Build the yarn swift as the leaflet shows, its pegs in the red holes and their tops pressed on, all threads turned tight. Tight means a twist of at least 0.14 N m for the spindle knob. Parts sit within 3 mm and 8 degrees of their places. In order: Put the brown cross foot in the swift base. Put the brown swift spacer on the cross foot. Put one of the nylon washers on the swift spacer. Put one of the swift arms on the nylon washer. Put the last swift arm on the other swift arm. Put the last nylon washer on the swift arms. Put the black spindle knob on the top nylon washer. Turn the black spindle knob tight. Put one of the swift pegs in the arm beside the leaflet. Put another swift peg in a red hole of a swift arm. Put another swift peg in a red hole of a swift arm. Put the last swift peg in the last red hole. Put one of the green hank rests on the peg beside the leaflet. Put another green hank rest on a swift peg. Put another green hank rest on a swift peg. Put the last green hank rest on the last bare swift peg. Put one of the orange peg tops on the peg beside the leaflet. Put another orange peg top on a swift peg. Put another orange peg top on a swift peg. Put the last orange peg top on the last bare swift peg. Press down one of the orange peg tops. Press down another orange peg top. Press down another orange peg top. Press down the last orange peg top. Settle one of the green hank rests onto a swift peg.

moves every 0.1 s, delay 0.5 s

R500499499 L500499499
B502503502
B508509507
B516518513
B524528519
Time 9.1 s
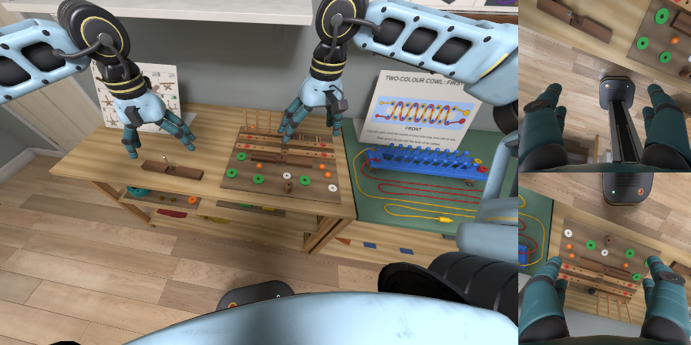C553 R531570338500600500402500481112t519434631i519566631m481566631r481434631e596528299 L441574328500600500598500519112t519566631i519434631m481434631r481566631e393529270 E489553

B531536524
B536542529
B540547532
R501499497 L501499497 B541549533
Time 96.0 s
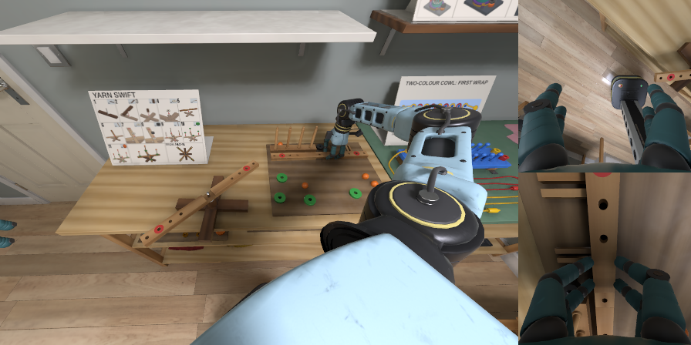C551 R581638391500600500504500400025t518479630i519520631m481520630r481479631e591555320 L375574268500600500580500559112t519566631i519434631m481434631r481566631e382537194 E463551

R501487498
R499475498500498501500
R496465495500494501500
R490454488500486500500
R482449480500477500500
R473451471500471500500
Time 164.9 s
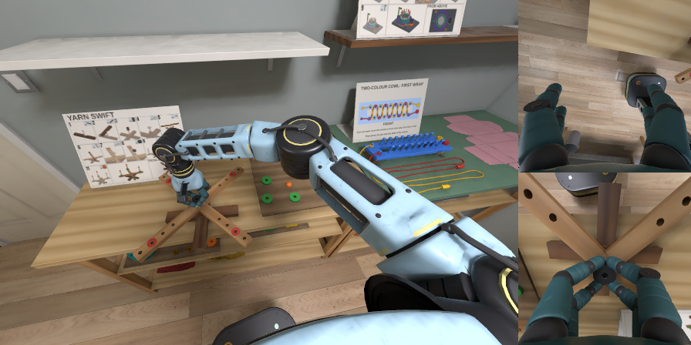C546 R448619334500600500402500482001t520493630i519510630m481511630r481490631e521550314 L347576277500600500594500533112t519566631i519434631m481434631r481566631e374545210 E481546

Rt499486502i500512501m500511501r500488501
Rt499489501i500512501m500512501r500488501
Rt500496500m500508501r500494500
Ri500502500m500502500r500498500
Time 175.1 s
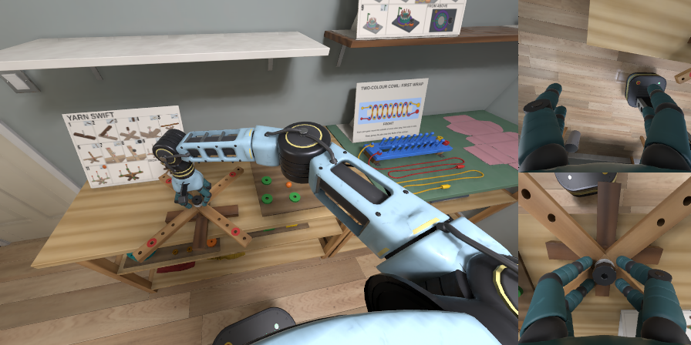C546 R448620334500600500402500482031t519476631i519524631m481524631r481477631e521553314 L347576277500600500594500533112t519566631i519434631m481434631r481566631e374545210 E481546

R501499499500441500500
R501499499500436500500
R501499499500434500500
R502499500500433500500
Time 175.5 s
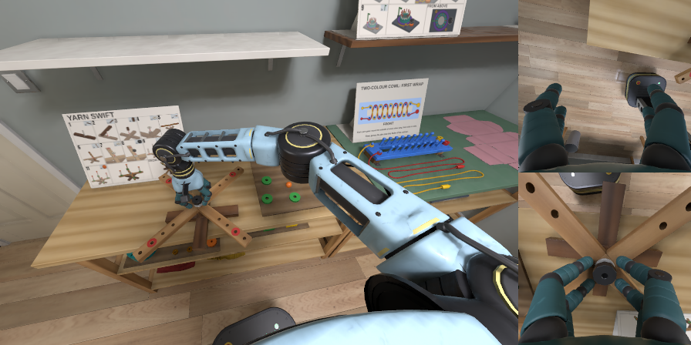C546 R448619334500600500408500460030t518477631i519523631m481523631r481477631e521553314 L347576277500600500594500533112t519566631i519434631m481434631r481566631e374545209 E481546

R502499500500433500500
R502500499500433500500
R501500499500433500500
R501499499500433500500
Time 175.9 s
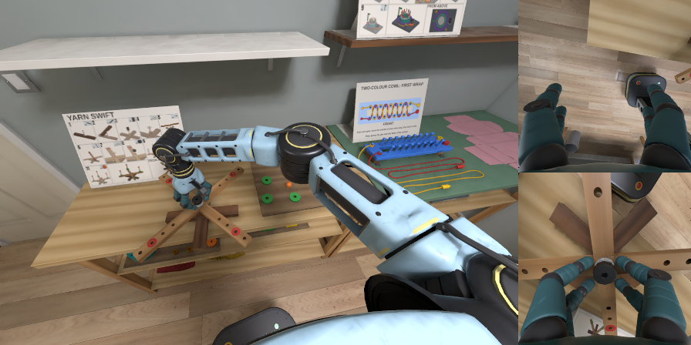C546 R448619334500600500450500413029t518477631i519523631m481523631r481477631e521554314 L347576277500600500594500533112t519566631i519434631m481434631r481566631e374545209 E481546

R501499499500433500500
R501499499500433501500
R502500499500433501500
R502500499500433500500
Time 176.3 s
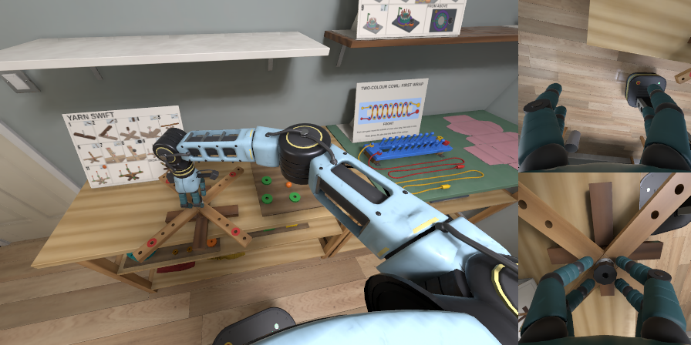C546 R448619334500600500526500403029t518477631i519523631m481523631r481477631e521554314 L347576277500600500594500533112t519566631i519434631m481434631r481566631e374545209 E481546

R502499499500433500500
R501499499500434500500
R501499499500434501500
R502500499500433501500
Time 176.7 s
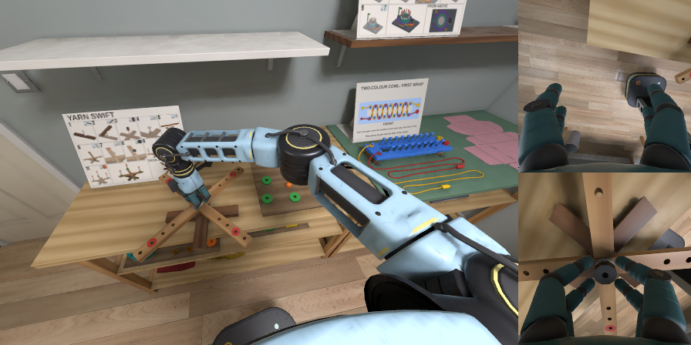C546 R448619334500600500587500450029t518477631i519523631m481523631r481477631e522554314 L347576277500600500594500533112t519566631i519434631m481434631r481566631e374545209 E481546

R502500500501433501500
R502499500501433500500
R501499500500433500500
R501499499500433500500
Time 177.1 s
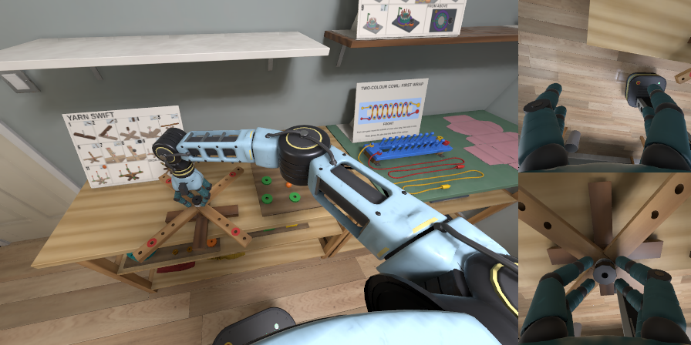C546 R448619334500600500597500525029t518477631i519523631m481523631r481477631e521555314 L347576277500600500594500533112t519566631i519434631m481434631r481566631e374545209 E481546

R501500499500433500500
R502499499500433500500
R502499499500434500500
R502499499500434500500
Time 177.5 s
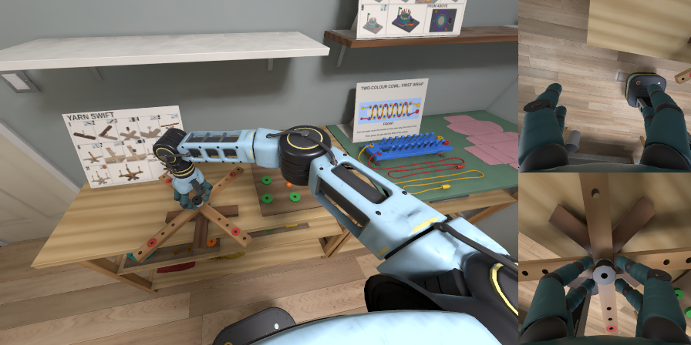C546 R448619334500600500551500586029t518477631i519523631m481523631r481477631e522555314 L347576277500600500594500533112t519566631i519434631m481434631r481566631e374545209 E481546

R501499499500433500500
R501499499500434500500
R501499499500451500500
R502500500500472500500
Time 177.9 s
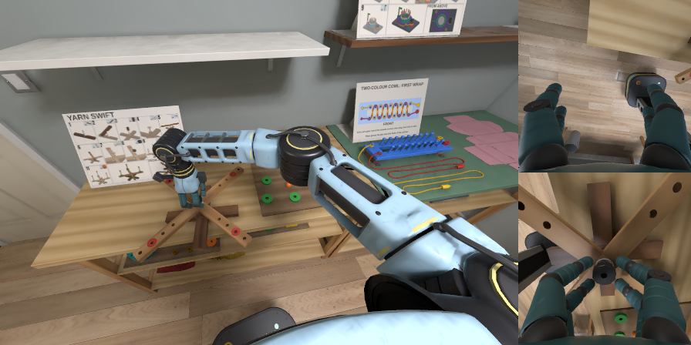C546 R448619334500600500476500597029t518477631i519523631m481523631r481477631e522555314 L347576277500600500594500533112t519566631i519434631m481434631r481566631e374545209 E481546

R502500500
hold
hold
R501499499
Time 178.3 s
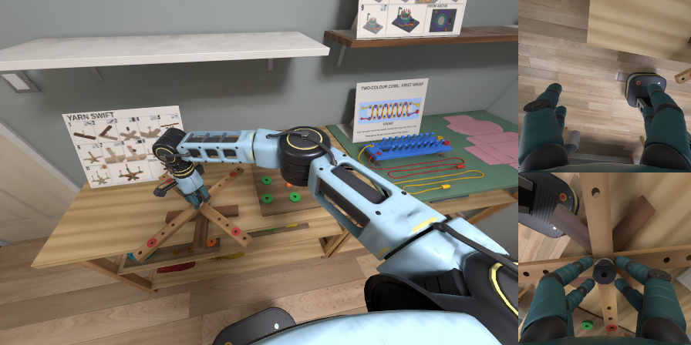C546 R448619334500600500417500556029t518477631i519523631m481523631r481477631e522555314 L347576277500600500594500533112t519566631i519434631m481434631r481566631e374545209 E481546

Rt500510500i500490500m500491500r500510500
Rt500503499i500496499m500496499r500505499
Rt500511496i500483494m500483494r500517494
Rt500505500i500495500m500495500r500505500
Rt500500501m500498501
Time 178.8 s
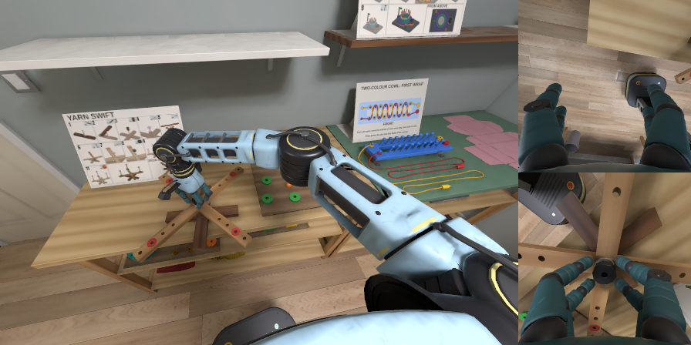C546 R448619334500600500412500548029t518477631i519523631m481523631r481477631e522555314 L347576277500600500594500533112t519566631i519434631m481434631r481566631e374545209 E481546

Rt500505498i500493497m500492497r500508497
Rt500515492i500477487m500476487r500524487
R501501499t500524486i500465475m500465475r500534475
Ri500468477m500467477r500532477
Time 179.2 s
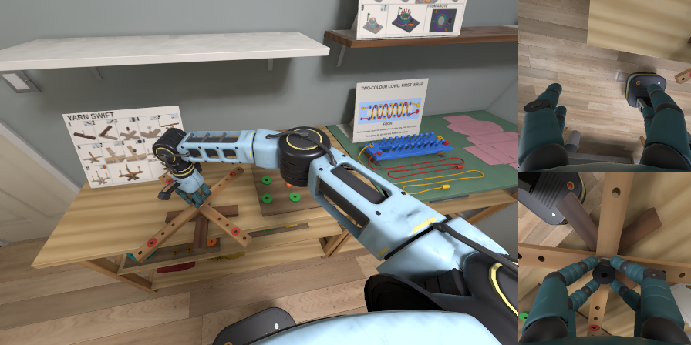C546 R448619334500600500412500548011t519485630i519513629m481513629r481488629e522555314 L347576277500600500594500533112t519566631i519434631m481434631r481566631e374545209 E481546

R502500499t499520489i500468478m500470479r500532477
Rm500471480r500531478
R502500499
R502501499
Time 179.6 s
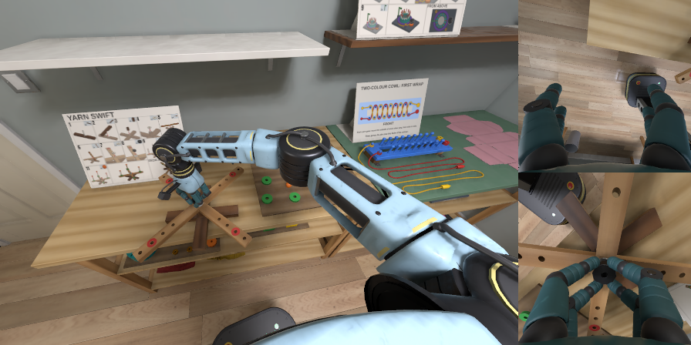C546 R448620334500600500412500548003t519489628i519509628m481508628r481492628e522556314 L347576277500600500594500533112t519566631i519434631m481434631r481566631e374545209 E481546

hold
R502502499
R502501499
R502501499500508500500
R502501499500528500500
R502501499500549500500
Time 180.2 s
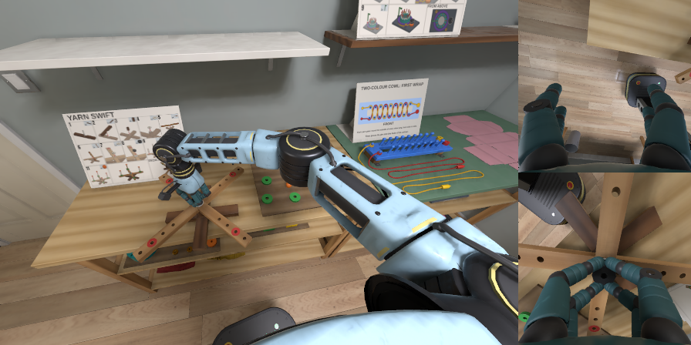C546 R448620334500600500412500548000t520492627i519508628m481506627r481492628e522556314 L347576277500600500594500533112t519566631i519434631m481434631r481566631e374545209 E481546

R502501499500562501500
R502500498500568501500
R502500498500569501500
R501501499499569500500
R501501499499569500500
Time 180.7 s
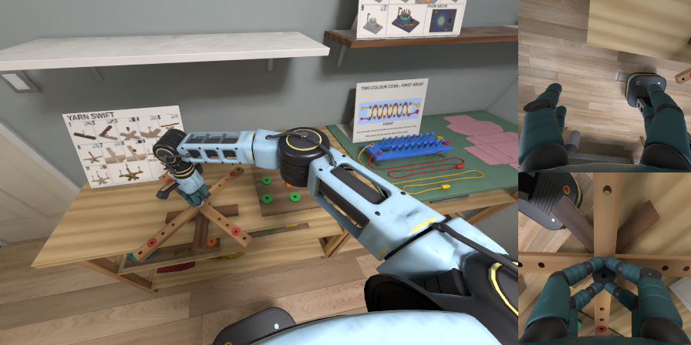C546 R448620334500600500427500569000t520492627i519508628m481506627r481492628e521556314 L347576277500600500594500533112t519566631i519434631m481434631r481566631e374545210 E481546

R501500499500569500500
R501500499500570501500
R501501499501570501500
R501501499500569501500
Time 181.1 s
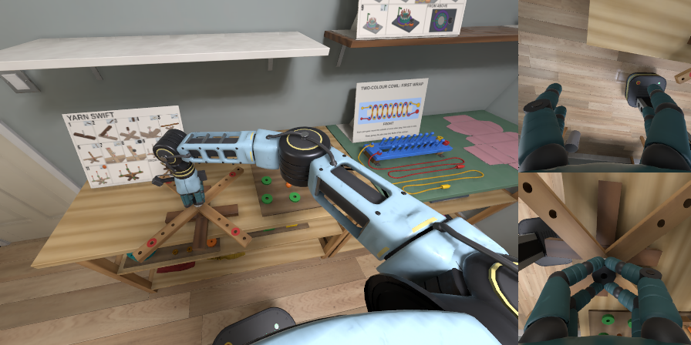C546 R448620334500600500497500600000t520492627i519508628m481506627r481492628e522556314 L347576277500600500594500533112t519566631i519434631m481434631r481566631e374545209 E481546

R501500499500569500500
R501500499500569500500
R501501500500569500500
R501501500500569500500
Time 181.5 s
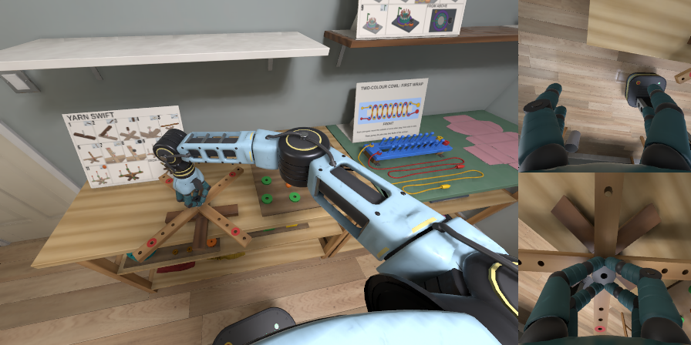C546 R448620334500600500570500571000t520492627i519508628m481506627r481492628e522556314 L347576277500600500594500533112t519566631i519434631m481434631r481566631e374545210 E481546

R501500500500569500500
R501501500500569500500
R501501500500568500500
R501500500500569500500
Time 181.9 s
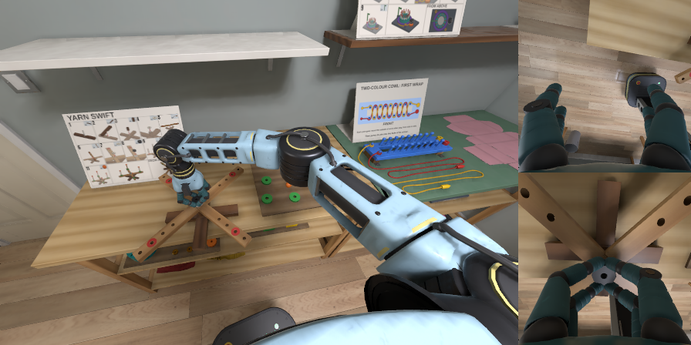C546 R448620334500600500599500489000t520492627i519508628m481506627r481492628e522556314 L347576277500600500594500533112t519566631i519434631m481434631r481566631e374545210 E481546

R502500500500569500500
R502501500500569500500
R502501500500569500500
R502500500500569499500
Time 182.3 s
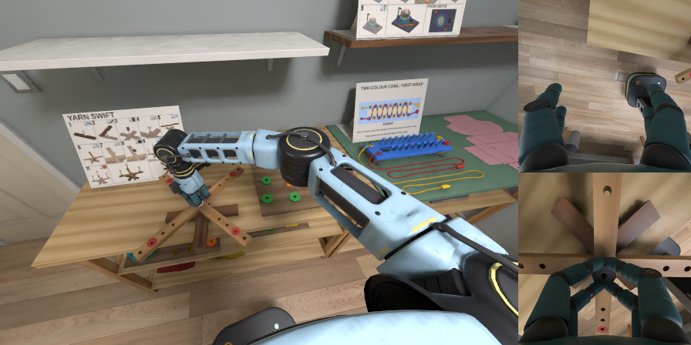C546 R447620334499600500569500428000t520492627i519508628m481506627r481492628e522556314 L347576277500600500594500533112t519566631i519434631m481434631r481566631e374545210 E481546

R502500500500569500500
R502501500500569500500
R502501500500568500500
R502501499499569500500
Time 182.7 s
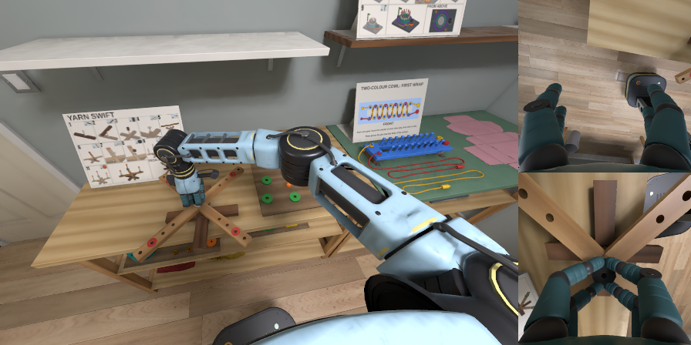C546 R448620334499600500496500400000t520492627i519508628m481506627r481492628e522555314 L347576277500600500594500533112t519566631i519434631m481434631r481566631e374545210 E481546

R502501499499560500500
R503500499500540500500
hold
hold
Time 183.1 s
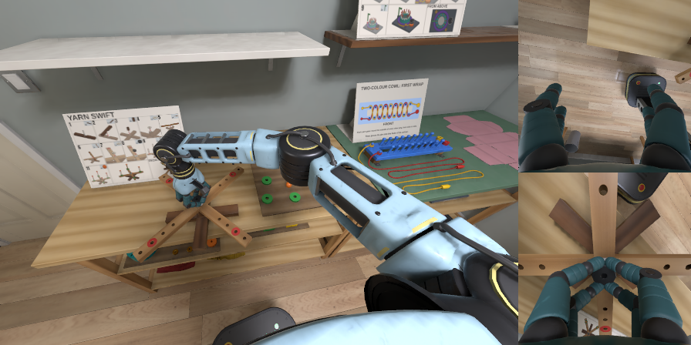C546 R447620334500600501425500433000t520492627i519508628m481506627r481492628e522555314 L347576277500600500594500533112t519566631i519434631m481434631r481566631e374545210 E481546

hold
hold
R502500499499500500500t499517491
Rt499512494i500475485m500478486r500525484
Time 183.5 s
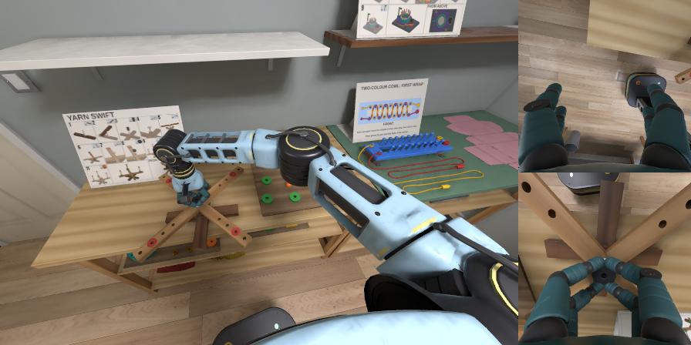C546 R448620334500600501402500481000t520492627i519508628m481506627r481492628e522555314 L347576277500600500594500533112t519566631i519434631m481434631r481566631e375545210 E481546

Rt499499501i500493497m500496498r500507497
Rt499487504i500511502m500513503r500489502
R502501499t499485504i500514503m500516504r500485503
Rt499485504i500516503m500518504r500484503
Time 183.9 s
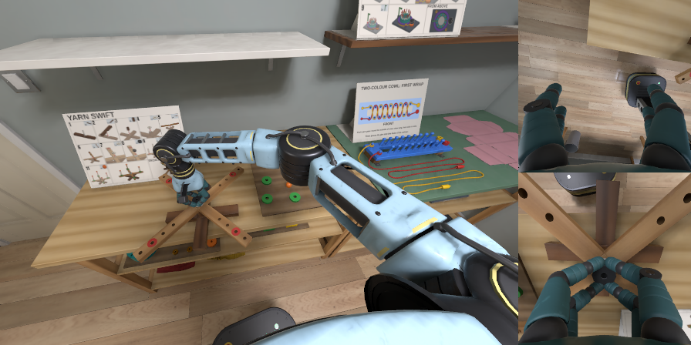C546 R448620334500600501402500483000t520492627i519508628m481506627r481492628e522555314 L347576277500600500594500533112t519566631i519434631m481434631r481566631e375545209 E481546

Ri500514503m500516503
Rt499498500i500505501m500507501r500496500
Rt499501499i500499500m500500499r500501500
R502498499500493500500t500502499m500497499
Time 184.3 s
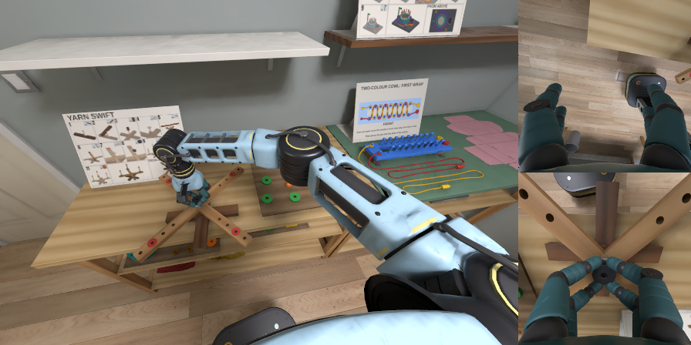C546 R448620334500600500401500483015t519483630i519514629m481512629r481486630e521555314 L347576277500600500594500533112t519566631i519434631m481434631r481566631e374545210 E481546

R503497499500485500500
R503497499500469500500m500498500
R502498499500453501500
R502499499500441501500
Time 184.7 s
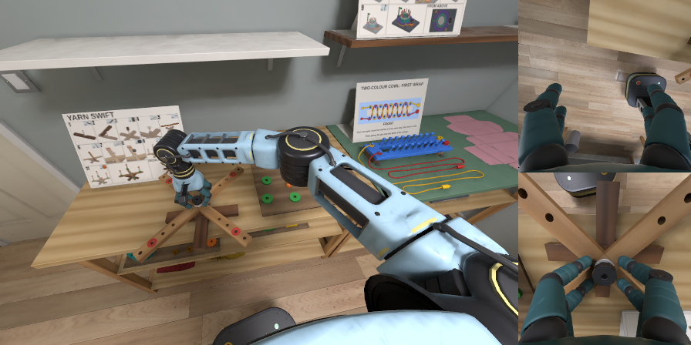C546 R448621334500600500402500483033t518476631i519525632m481526631r481476631e521555314 L347576277500600500594500533112t519566631i519434631m481434631r481566631e374545209 E481546

R502499499500435500500
R502499499501433500500
R501499499501433500500
R501499500500433500500
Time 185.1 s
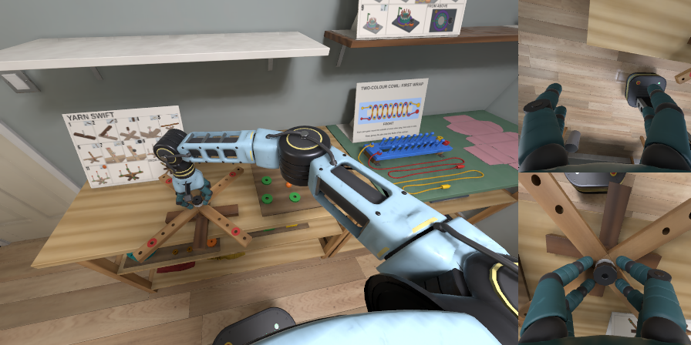C546 R448620334500600500416500446030t519477631i519523631m481523631r481478631e522555314 L347576277500600500594500533112t519566631i519434631m481434631r481566631e374545209 E481546

R501499500500433500500
R501500499500433500500
R501500499500433500500
R502499499500433500500
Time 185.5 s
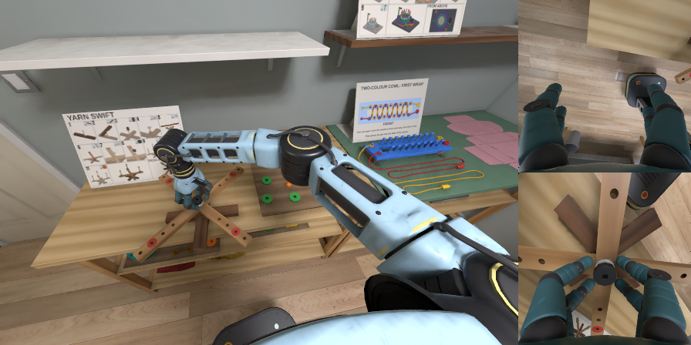C546 R448620334500600500477500403030t519477631i519523631m481523631r481478631e522555314 L347576277500600500594500533112t519566631i519434631m481434631r481566631e374545209 E481546

R502499499500434501500
R502499499500434501500
R501499499500433501500
R501499500501433500500
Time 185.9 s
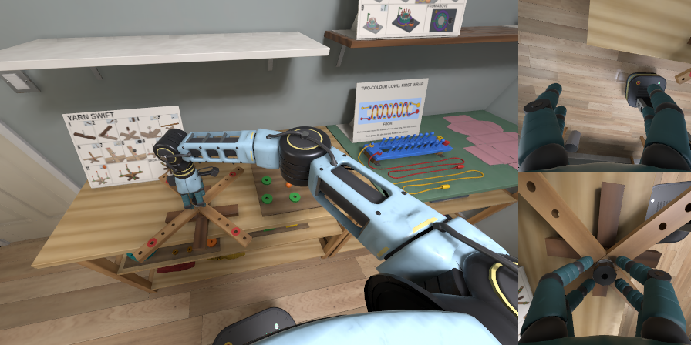C546 R448620334500600500544500410030t519477631i519523631m481523631r481478631e522556314 L347576277500600500594500533112t519566631i519434631m481434631r481566631e374545209 E481546

R501499499501433500500
R502500499501433500500
R502500499500433500500
R502500500500433500500
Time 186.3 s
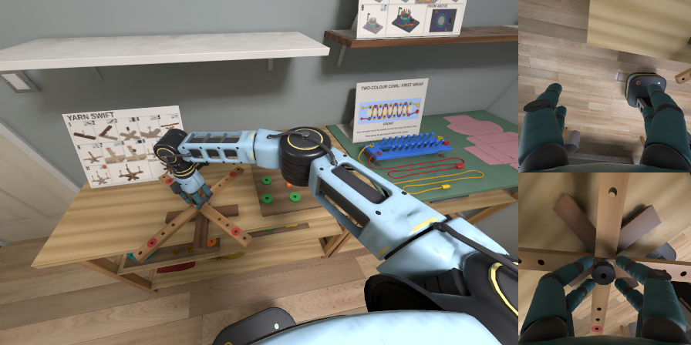C546 R448620334500600500594500467030t519477631i519523631m481523631r481478631e522556314 L347576277500600500594500533112t519566631i519434631m481434631r481566631e374545209 E481546

R501499500500433500500
R501499499500433500500
R501499499500433500500
R502499499500434500500
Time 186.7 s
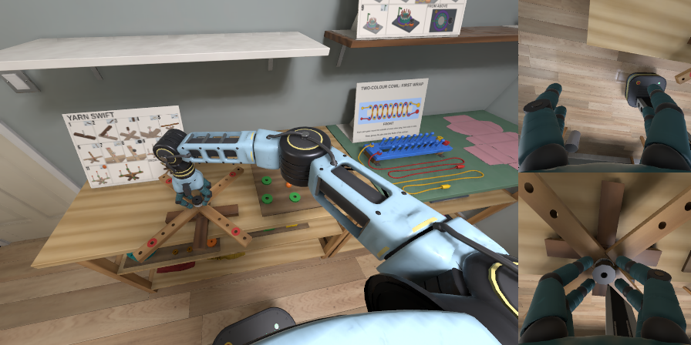C546 R448620334500600500586500552030t519477631i519523631m481523631r481478631e522556314 L347576277500600500594500533112t519566631i519434631m481434631r481566631e374545209 E481546

R502499499500434500500
R502499500500433500500
R501500500499433500500
R501500499499433500500
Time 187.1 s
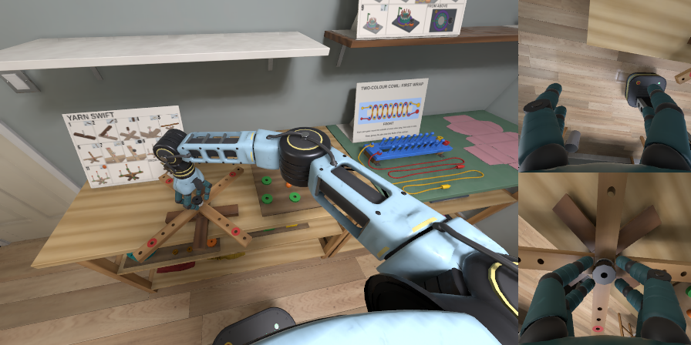C546 R448620334500600500524499597030t519477631i519523631m481523631r481478631e522556314 L347576277500600500594500533112t519566631i519434631m481434631r481566631e374545209 E481546

R501500499500435500500
R502499499500451500500
R502499499500472500500
hold
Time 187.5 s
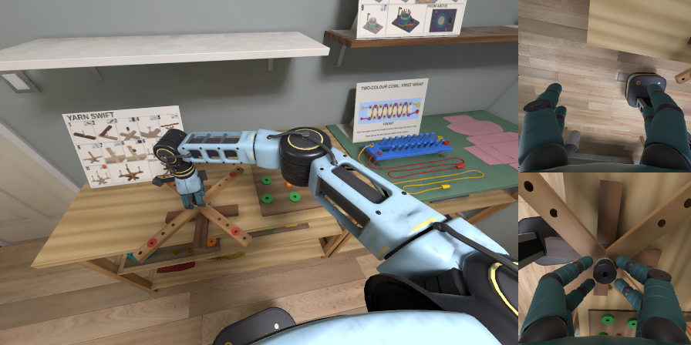C546 R448620334500600500458500591030t519477631i519523631m481523631r481478631e522556314 L347576277500600500594500533112t519566631i519434631m481434631r481566631e374545209 E481546

hold
R501500499500499500500
hold
hold
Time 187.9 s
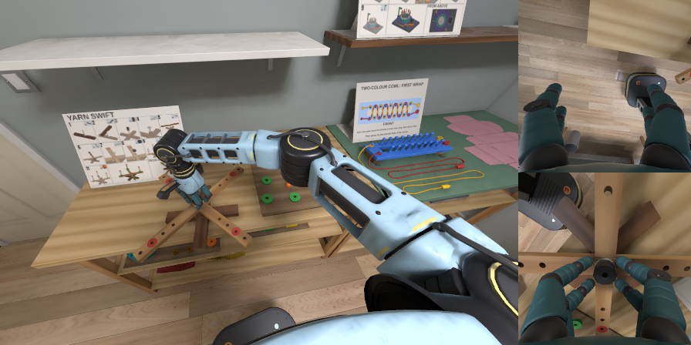C546 R448620334500600500414500551030t519477631i519523631m481523631r481478631e522556314 L347576277500600500594500533112t519566631i519434631m481434631r481566631e374545209 E481546

hold
Rt500509500i500490500m500491500r500510500
Rt500512500i500488500m500488500r500512500
Rt500507500i500493499m500493500r500507499
Rt500509497i500485494m500485495r500515494
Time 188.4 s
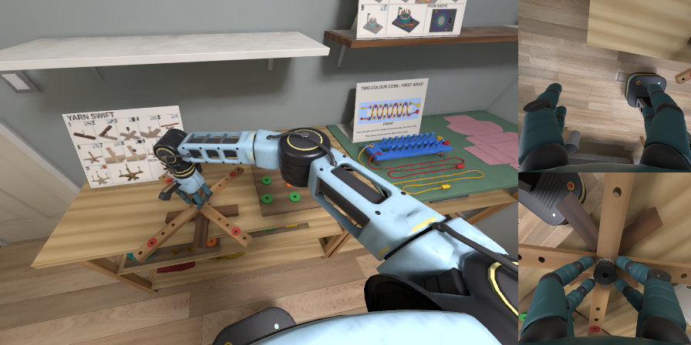C546 R448620334500600500412500548030t519477631i519523631m481523631r481478631e522556314 L347576277500600500594500533112t519566631i519434631m481434631r481566631e374545209 E481546

Rt500516491i500473485m500473485r500526485
Rt500523487i500466478m500465477r500533478
R502499499t499522487
R502499499t499519489i500468477m500469478r500533477
R502499499i500469478m500470479r500532478
